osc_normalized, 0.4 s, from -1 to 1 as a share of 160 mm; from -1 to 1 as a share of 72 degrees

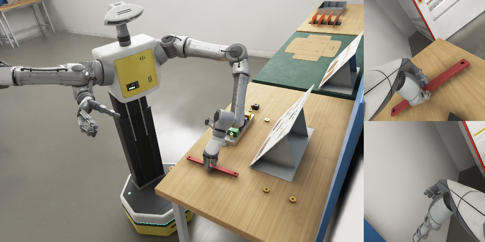R 530 -325 433, 85 42 -31, 48 -86 17, 104, tips 9 -10 133, 25 112 135, 7 113 135, -11 113 131. L 612 59 24, 0 0 -100, -35 94 -1, 14, tips 16 -36 133, 25 -66 135, 8 -65 135, -11 -44 69. Base. Camera 1334 -508 935, -70 43 -57, 58 81 -11

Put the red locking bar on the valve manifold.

[0.000, 0.000, 0.000, 0.000, 0.000, 0.000, -1.00, 0.000, 0.000, 0.000, 0.000, 0.000, 0.000, 0.000, 0.000, 0.000, 0.000, 0.000, 0.000, -0.051, 0.145, 0.325, 0.001, 0.004, 0.147, 1.00, -0.001, 0.008, 0.013, 0.007, -0.010, 0.009, 0.001, 0.004, -0.001, 0.000, -0.003, -0.028, 0.000, 0.000, 0.000]
